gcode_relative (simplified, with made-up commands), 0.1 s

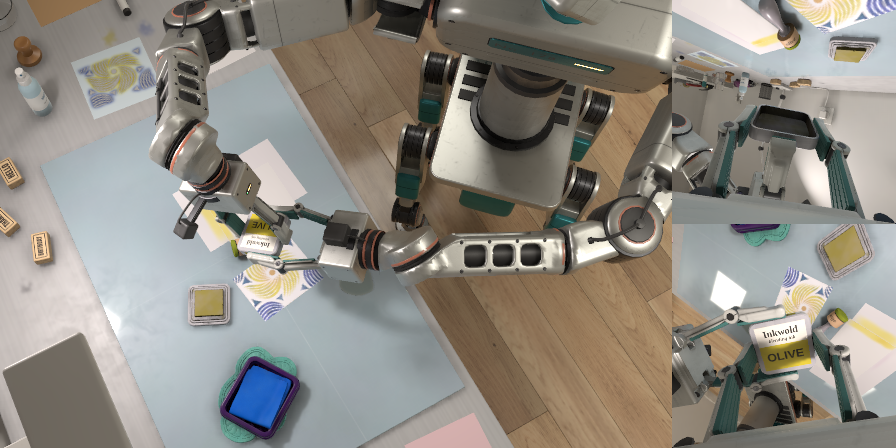R 621 -384 170, 0 35 -94, 0 -94 -35, 75. L 622 -374 160, 0 -94 -34, 100 0 0, 75. Camera 1065 -130 1372, -38 -11 -92, -28 96 1

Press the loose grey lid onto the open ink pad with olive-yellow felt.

T1 G91 G1 X0.0 Y0.0 Z0.0 A0.0 B0.0 C0.0 S66.0
T2 G91 G1 X0.0 Y0.0 Z0.0 A0.0 B0.0 C0.0 S65.5
